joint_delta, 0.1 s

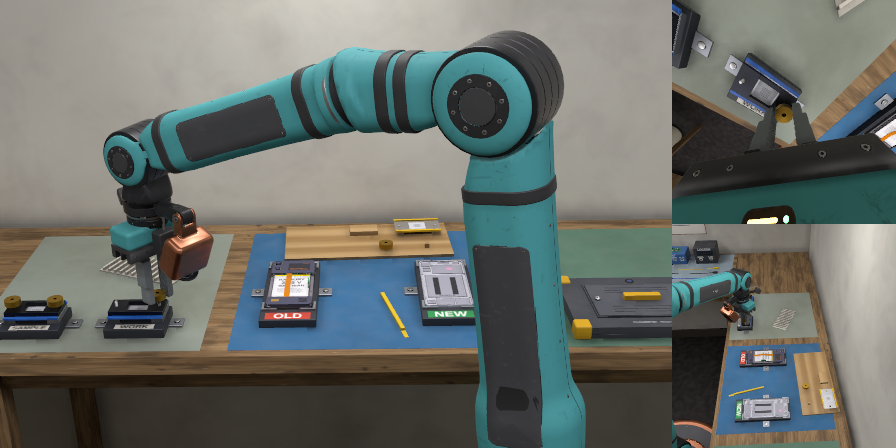R joints -32 2 108 0 69 -168, 571 317 57, 0 0 -100, 34 -94 0, 24. Camera -651 640 696, 81 -42 -40, -47 -88 -2

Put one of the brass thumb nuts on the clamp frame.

R500501501500500615496
